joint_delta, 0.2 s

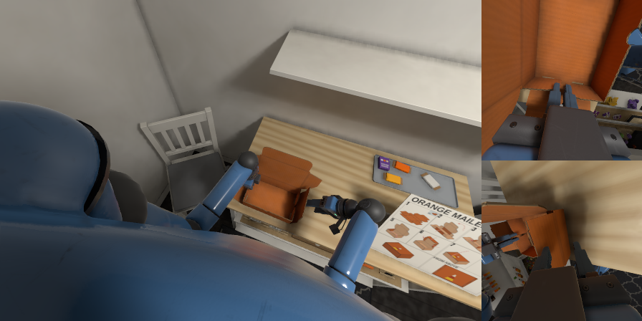R joints 14 -6 104 34 -99 -6, 411 -171 114, 10 55 -83, -1 -83 -56, 45. L joints -15 -1 98 5 -94 -76, 419 108 69, 2 -8 -100, -100 2 -2, 10. Torso joints 788. Base. Camera 89 24 900, 46 18 -87, 37 -93 0

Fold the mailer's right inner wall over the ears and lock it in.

R447495500491532542501 L501500481502510501506 T499 B500500500
